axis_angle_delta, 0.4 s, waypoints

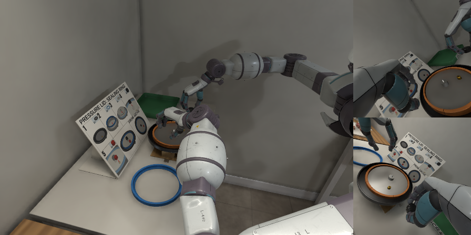R 710 -389 139, 1 0 -100, 88 47 1, 23, tips 21 35 154, 34 79 155, 9 80 155. L 744 -89 175, 39 -16 -91, -81 41 -42, 45, tips 22 -25 154, 33 -90 154, 9 -91 155. Camera 485 671 730, 24 -82 -52, -95 -30 5

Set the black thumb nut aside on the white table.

right position: -1.1 -4.5 -6.9; rotation: -0.02 0.08 -1.00 2.2; gripper: 0.8; thumb: 0.3 2.5 -0.7; index: -0.2 -1.3 -0.4; middle: -0.1 -1.2 -0.4
left position: 0.7 -8.5 -2.2; rotation: 0.40 0.84 -0.37 16.6; gripper: 4.5; thumb: 0.0 0.0 0.0
